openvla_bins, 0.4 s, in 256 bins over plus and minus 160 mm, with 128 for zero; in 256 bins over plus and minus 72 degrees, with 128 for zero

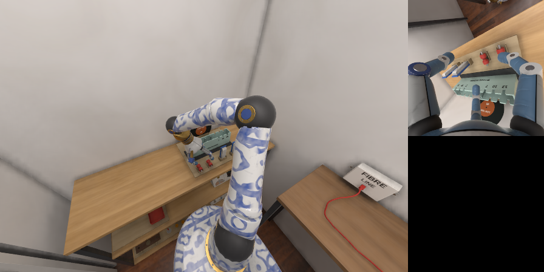R -2 106 719, 46 59 66, -78 -9 62, 89, tips 0 -53 147, 46 26 146, -46 27 146. Base. Camera 1533, 0 -73 -68

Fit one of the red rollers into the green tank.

108 150 159 108 102 76 160 128 128 128 128 128 128 128 128 128 128 128 128
